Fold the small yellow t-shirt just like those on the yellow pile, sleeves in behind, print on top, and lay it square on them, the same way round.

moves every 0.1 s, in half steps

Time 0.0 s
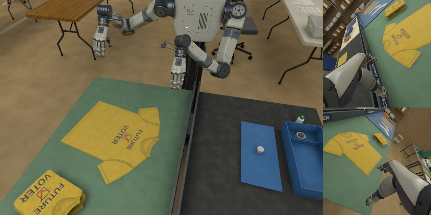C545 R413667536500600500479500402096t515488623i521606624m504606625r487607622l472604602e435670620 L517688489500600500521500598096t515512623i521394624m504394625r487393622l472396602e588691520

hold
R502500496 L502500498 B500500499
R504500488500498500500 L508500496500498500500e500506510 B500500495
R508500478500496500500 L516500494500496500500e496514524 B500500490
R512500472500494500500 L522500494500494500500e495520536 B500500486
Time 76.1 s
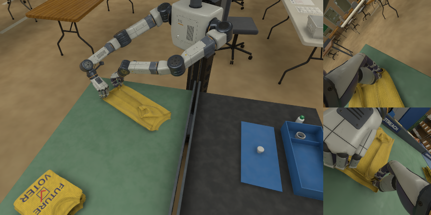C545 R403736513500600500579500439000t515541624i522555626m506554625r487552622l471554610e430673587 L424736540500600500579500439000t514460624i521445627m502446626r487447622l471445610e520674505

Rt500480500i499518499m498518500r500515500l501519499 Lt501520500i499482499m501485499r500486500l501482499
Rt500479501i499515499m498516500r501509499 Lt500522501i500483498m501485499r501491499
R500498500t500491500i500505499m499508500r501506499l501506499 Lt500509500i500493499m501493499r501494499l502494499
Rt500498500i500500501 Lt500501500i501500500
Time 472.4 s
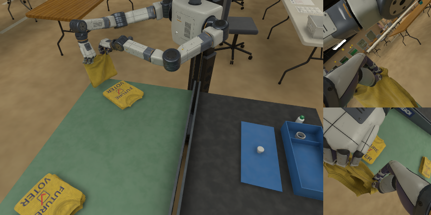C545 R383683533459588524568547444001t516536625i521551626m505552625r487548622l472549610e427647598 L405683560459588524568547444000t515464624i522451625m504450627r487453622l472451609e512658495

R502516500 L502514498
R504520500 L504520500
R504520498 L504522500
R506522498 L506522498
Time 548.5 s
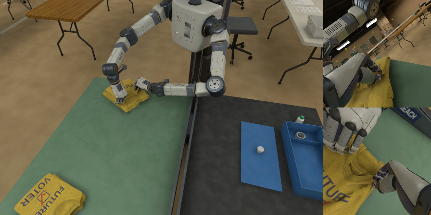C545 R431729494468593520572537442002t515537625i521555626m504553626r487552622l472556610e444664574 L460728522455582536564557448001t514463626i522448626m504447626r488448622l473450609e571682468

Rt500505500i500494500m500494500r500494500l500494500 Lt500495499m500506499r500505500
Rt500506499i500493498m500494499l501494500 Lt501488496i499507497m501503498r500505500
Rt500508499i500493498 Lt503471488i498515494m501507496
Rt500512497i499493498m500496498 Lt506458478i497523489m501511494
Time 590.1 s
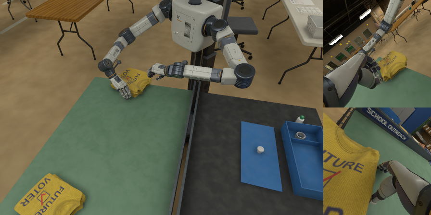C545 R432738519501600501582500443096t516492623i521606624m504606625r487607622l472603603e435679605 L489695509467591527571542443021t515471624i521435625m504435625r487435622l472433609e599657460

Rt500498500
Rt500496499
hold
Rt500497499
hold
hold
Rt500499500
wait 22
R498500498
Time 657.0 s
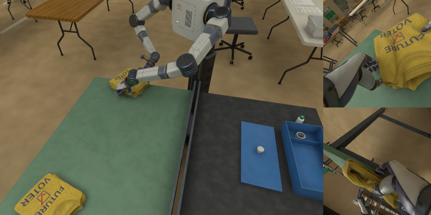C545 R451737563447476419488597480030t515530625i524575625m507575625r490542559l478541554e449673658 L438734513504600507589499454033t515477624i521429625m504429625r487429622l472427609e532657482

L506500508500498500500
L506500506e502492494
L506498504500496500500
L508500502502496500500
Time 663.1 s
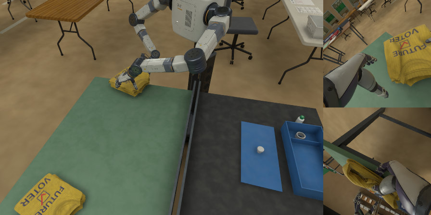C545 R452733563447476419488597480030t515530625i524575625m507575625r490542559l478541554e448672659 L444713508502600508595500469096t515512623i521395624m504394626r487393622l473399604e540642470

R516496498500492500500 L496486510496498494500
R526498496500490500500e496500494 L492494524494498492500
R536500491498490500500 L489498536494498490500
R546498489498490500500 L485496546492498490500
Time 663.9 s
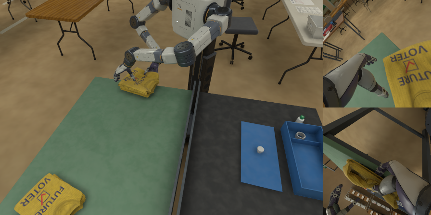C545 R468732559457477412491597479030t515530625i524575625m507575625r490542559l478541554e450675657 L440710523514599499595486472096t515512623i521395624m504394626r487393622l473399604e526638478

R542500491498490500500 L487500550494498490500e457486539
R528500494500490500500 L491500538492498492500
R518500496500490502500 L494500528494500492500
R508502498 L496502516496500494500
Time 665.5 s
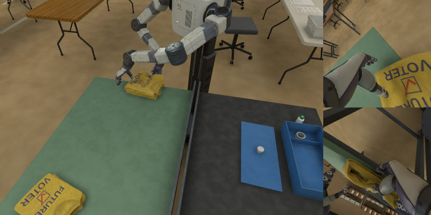C545 R476737558465476410492597478030t515530625i524575625m507575625r490542559l478541554e452679654 L439725533522597494594477475096t515512623i521395624m504394626r487393622l473399604e517645490

L502520500
L502520500e500506504
L502518500e500504504
L502510500e500502502
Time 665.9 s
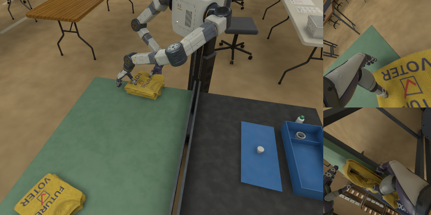C545 R476737558465476410492597478030t515530625i524575625m507575625r490542559l478541554e452679654 L439730533522597494594477475096t515512623i521395624m504394626r487393622l473399604e517646491

hold
hold
L500500500
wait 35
L508498504
L514498506
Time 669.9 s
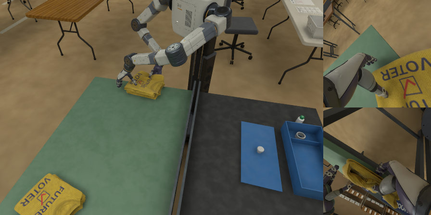C545 R475737558465476410492597478030t515530625i524575625m507575625r490542559l478541554e452679654 L440730533522597494594477475096t515512623i521395624m504394626r487393622l473399604e518646490

L518498502
L518498498
L518500494
L520500496
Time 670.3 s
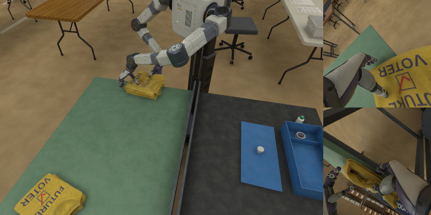C545 R476737558465476410492597478030t515530625i524575625m507575625r490542559l478541554e452679654 L443730533522597494594477475096t515512623i521395624m504394626r487393622l473399604e520646488

L518500496
L516500496
L514500496
L514500496
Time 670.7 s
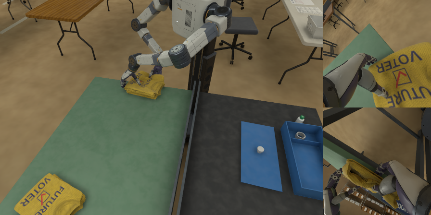C545 R476737558465476410492597478030t515530625i524575625m507575625r490542559l478541554e452679654 L447730532522597494594477475096t515512623i521395624m504394626r487393622l473399604e522646485

L512500494500496500500
L508500494
L506500494500494500500
L506500496500494500500
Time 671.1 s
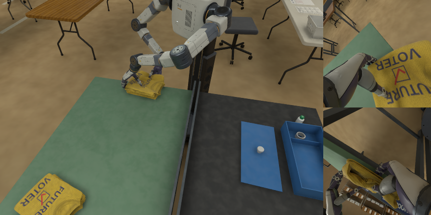C545 R476737558465476410492597478030t515530625i524575625m507575625r490542559l478541554e452679654 L448730531522597494595477476096t515512623i521395624m504394626r487393622l473399604e523646484

L506500496500494500500
L506500494500494500500
L506500494500494500500
L506500494500494500500
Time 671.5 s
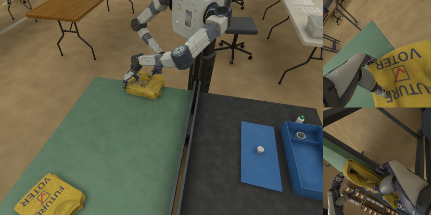C545 R476737558465476410492597478030t515530625i524575625m507575625r490542559l478541554e452679654 L449730530522597495596478481096t515512623i521395624m504394626r487393622l473399604e525646482

L506500496500494500500
L504500496
L504500496500496500500e498494498
L504500496500496500500
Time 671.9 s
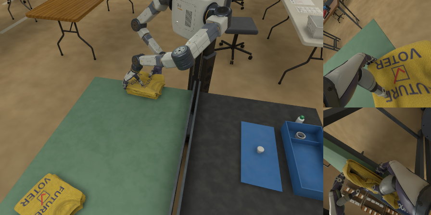C545 R476737558465476409492597478030t515530625i524575625m507575625r490542559l478541554e452679654 L450730529522597496596478484096t515512623i521395624m504393626r487393622l473399604e525645482

hold
L502502498500498498500
hold
L502500500
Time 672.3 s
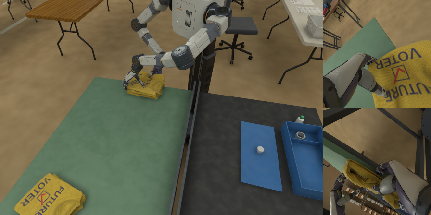C545 R476737558465477409492597478030t515530625i524575625m507575625r490542559l478541554e452679654 L451730529523597496596477486096t515512623i521394624m504393626r487393622l473399604e525645481

hold
hold
Lm500501499
hold
hold
hold
Lm500500501
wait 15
Lm501501500
hold
hold
hold
hold
hold
Lm499500500
hold
hold
hold
hold
hold
hold
hold
hold
hold
hold
R500500500t500505499i500497500m499497500r500499500
Rt500504499r500499501l501500501 Lm500499500
R500502500t500503499i500498500m500497500r500499502l501499501
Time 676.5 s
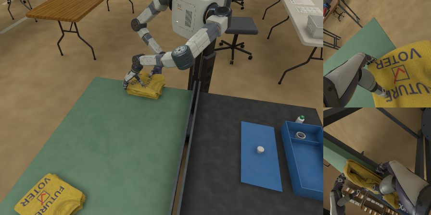C545 R476737558465476409492597478030t515530625i524576626m506576625r490541560l479541554e452679654 L451730529523597496596477486096t515512623i521395624m504393625r487393622l473399604e525645481

Rm500497500l500499502
R500502500t501503500r500500502l500499502
Rm500498500r500500502 Lm500501500
hold
Rt500503499l500500501
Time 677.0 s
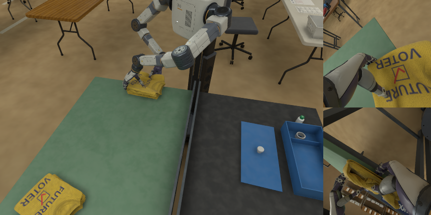C545 R476738558465476410492597478031t515529625i524576626m506576626r490541563l478540557e452679654 L451730529523597496596477486096t515512623i521395624m504393625r487393622l473399604e525645481

Rr500499501
hold
R500500500l501500501
Rr500500501
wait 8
L500500500500498500500
L502500498
L502500498500498500500
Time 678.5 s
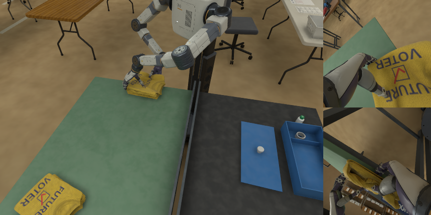C545 R476738558465476410492597478031t515529625i524576626m506576626r490540564l479539558e452679654 L451730529523597496596477487096t515512623i521395624m504393625r487393622l473399604e525645481

L504500496500496500500
hold
L504500496500496500500
L504500498500496500500
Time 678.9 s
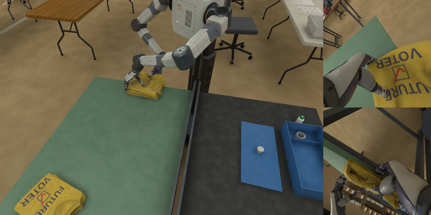C545 R476738558465476410492597478031t515529625i524576626m506576626r490540564l479539558e452679654 L452730528523597497597477489096t515512623i521394624m504393625r487393622l473399604e526645481

L506500496500496500500
L504500496500496500500
L504502496500496500500
L504502498500496500500
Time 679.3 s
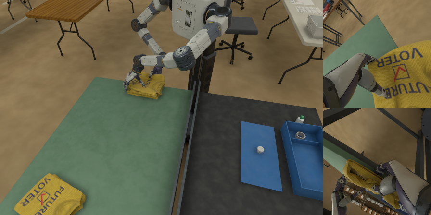C545 R476738558465476410492597478031t515529625i524576626m506576626r490540564l479539558e452679654 L453730528523597498597477492096t515512623i521395624m504394625r487393622l473399604e527645480

L504500498
L502500498500498500500
L502500498500498500500
hold
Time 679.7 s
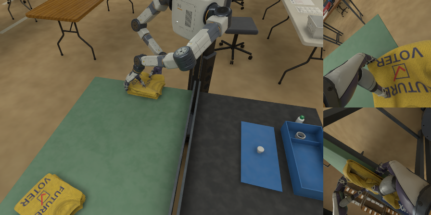C545 R476738558465476410492597478031t515529625i524576626m506576626r490540564l479539558e452679654 L453730527523597498597477493096t515512623i521394624m504394625r487393622l473399604e528646480

hold
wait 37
L498500502500502500500
L496500504500504500500
L494500504500504500500
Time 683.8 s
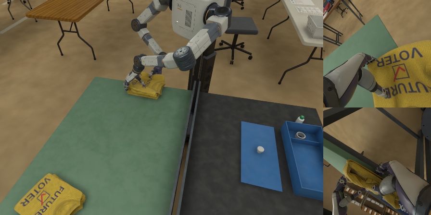C545 R476738558465476410492597478031t515529625i524576626m506576626r490540564l479539558e452679654 L453730527523597498597477492096t515512623i521395624m504394625r487393622l473399604e527646480

L494500504500504500500
L494498504500506500500
L494498506500506500500
L494500506500506500500
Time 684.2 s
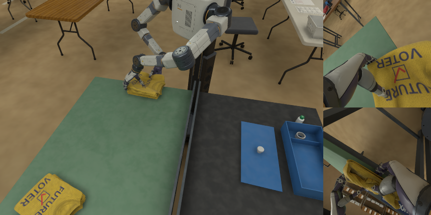C545 R476738558465476410492597478031t515529625i524576626m506576626r490540564l479539558e452679654 L452730528523597497597477489096t515512623i521395624m504394625r487393622l473399604e526645481

L492500506500506500500
L488500506500506500500
L484500506500506500500
L482500506
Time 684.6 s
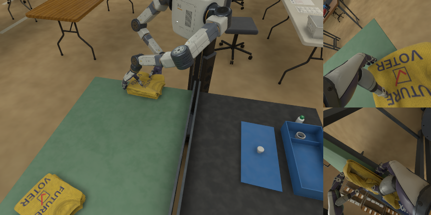C545 R476738558465476410492597478031t515529625i524576626m506576626r490540564l479539558e452679654 L449730529523597496596477485096t515512623i521395624m504394625r487393622l473399604e524646482

L480500506
L478500504500502500500
L478500504
L482500504
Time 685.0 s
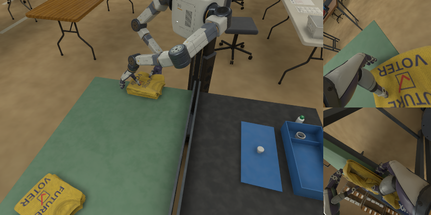C545 R476738558465476410492597478031t515529625i524576626m506576626r490540564l479539558e452679654 L445730531523597496596477483096t515512623i521395624m504394625r487393622l473399604e522646486

L490500502
hold
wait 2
Rt501504499m500497499
Rt501507498i500496499m500496499r500500498l500500499 L498500500
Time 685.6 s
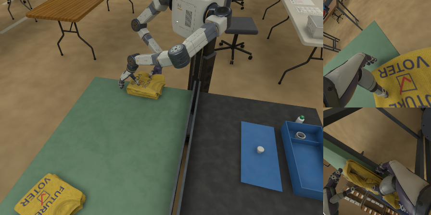C545 R476738558465476410492597478031t515529625i524576626m507576625r490540564l479539558e452679654 L444730531523597496596477483096t515512623i521395624m504394625r487393622l473399604e521646486

R500498500r500500497l500500498
Rm500496499
Rr500501498l500500498
R500498500r500501498l500501498
hold
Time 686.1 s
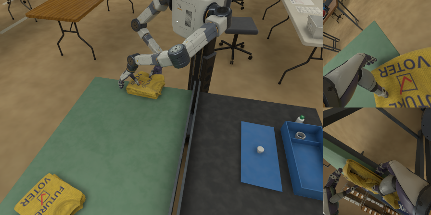C545 R476737558465476409492597478030t515530624i524575625m507575625r490541561l479540555e452679654 L444730531523597496596477483096t515512623i521395624m504394625r487393622l473399604e521646487

Rr499501498
Rl500500499
hold
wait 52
L500498500
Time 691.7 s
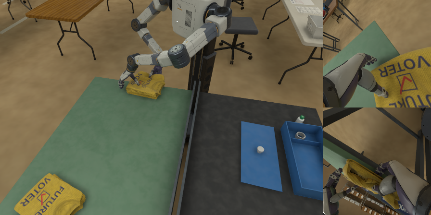C545 R476737558465476410492597478030t515530624i524575625m507575625r490542559l478540553e452679654 L444730531523597496596477483096t515512623i521395624m504394625r487393622l473399604e521646487

L500494502
L498486502500502500500
L496482502
L496482502500500500500e496484498
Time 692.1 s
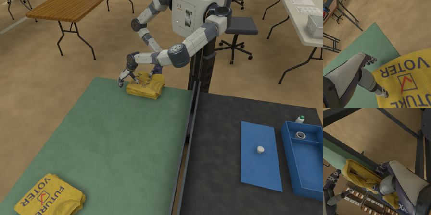C545 R476737558465476410492597478030t515530624i524575625m507575625r490542559l478540553e452679654 L443727531522597495596477482096t515512623i521395624m504394625r487393622l473399604e521645486

L498482502e494480498
L498478502e498484496
L498476500
R500498500 L498476500
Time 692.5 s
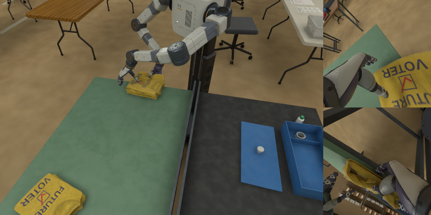C545 R476737558465476410492597478030t515530624i524575625m507575625r490542559l478540553e452679654 L443723531522597496596477483096t515512623i521395624m504394625r487393622l473399604e520642486

R500494500 L500474500
R500492500 L500470500
R500490498 L500468500
R500488498 L500466498
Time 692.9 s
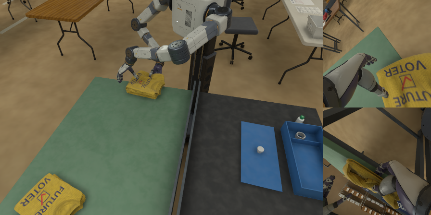C545 R476736558465477409492597478030t515530624i524575625m507575625r490542559l478540553e452678655 L443716531522597496596477483096t515512623i521395624m504394625r487393622l473399604e520639484

R500488500498500500500 L502464498
R500488500 L502460498
R500486500 L506456498e504470488
R500486500 L508452498500502500500e506464486
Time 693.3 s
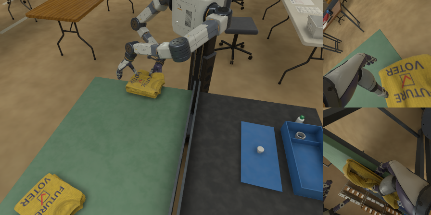C545 R476733558464476410492597478030t515530624i524575625m507575625r490542559l478540553e451677656 L443708531522597495596477483096t515512623i521395624m504394625r487393622l473399604e521634482

R500486500 L510446496
R500484500 L514442496498504502500
R500484500498500502500i499496500e492492498 L520438492498504502500
R500484500 L524436488
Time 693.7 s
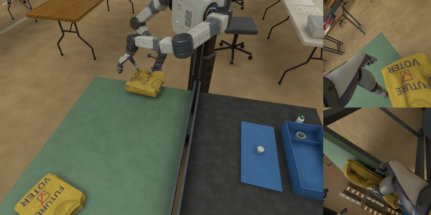C545 R475730558465476410492597477030t515530624i524575625m507575625r490542559l478540553e450676656 L446697530521598494596478481096t515512623i521395624m504394625r487393622l473399604e524627478

R500484498498500500500 L526436484
R500484498498500500500 L526440480
R500482498 L524446476502498498500
R500482500 L522454470504492496500
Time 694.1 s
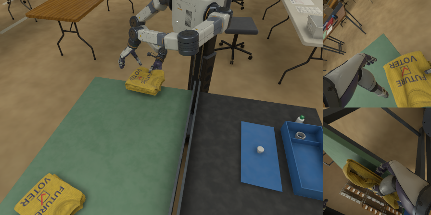C545 R476727557465475410492597476030t515530624i524575626m507575625r490542559l478540553e450675656 L452684525521598495596478482096t515512623i521395624m504394625r487393622l473399604e529620473

R500484498498500500500 L517460464508490494500
R498486498 L515460464510490494500e530480480
R494486496498498500500 L515458464510492496500e532480480
R488486494498496502500 L517454466510494496500e534482479
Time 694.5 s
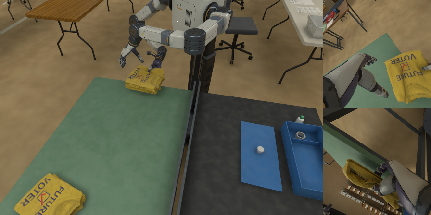C545 R475724557465474410492597476030t515530624i524575626m507575625r490542559l478540553e449673657 L455675518525597503596476486096t515512623i521395624m504394625r487393622l473399604e536616469

R478486490498494502500 L520452468512496498500e536486479
R466486487498494500500 L520446468512498500500
R452486479500494500500 L520444470512502500500
R442488473500494500500 L522442472512506502500
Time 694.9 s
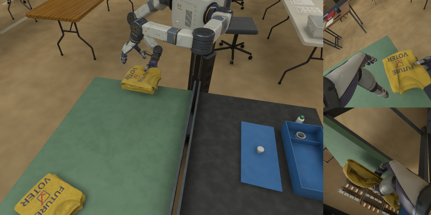C545 R467721553469474408492597475030t515530624i524575626m507575625r490542559l478540553e445669658 L460664512525596511596477484096t515512623i521395624m504394625r487393622l473399604e543614465

R430488469500492500500 L522438474512510504500
R423488465500492500500 L524434476512512506500
R417486459500492500500 L526432476512514508500
R419488455498494500500e474474480 L528430478512516510500
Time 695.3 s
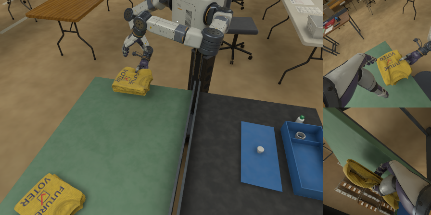C545 R452719546474474407494597475030t515530624i524575626m507576625r490542559l478540553e440662657 L464651507521596517595484474096t515512623i521395624m504394625r487393622l473399604e551613461

R421490451498494500500 L528430480512516512500
R427492447500492500500 L530430480510518514500e542492487
R439492445500492500500 L532430482508520516500e540490489
R453494443500492500500 L532430484508520516500
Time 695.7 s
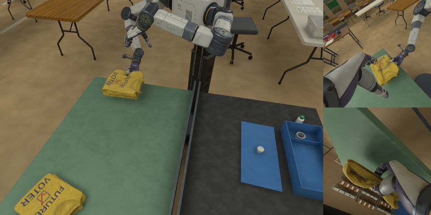C545 R438717535479474406495596474030t515530624i524575626m507576625r490542559l478540553e436659651 L470637504513597521592496461096t515512623i521395624m504394625r487393622l473399604e560611459

R469496442 L532432486508520518500
R479496442 L532436484508518518500
R487496442 L532440486506518518500
R491496442 L532442488504518518500
